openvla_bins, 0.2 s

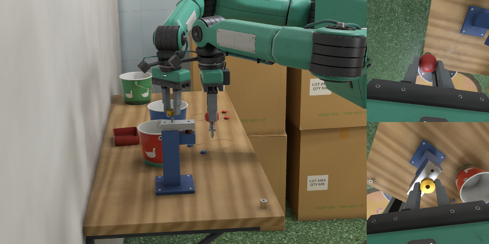R -33 -36 1693, 3 95 31, -74 -19 65, 28. L 73 -20 1473, 4 95 31, -5 -31 95, 34. Base. Camera 734, -3 -95 -31

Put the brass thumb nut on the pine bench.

134 115 127 128 128 128 0 128 128 128 128 128 128 57 128 128 128
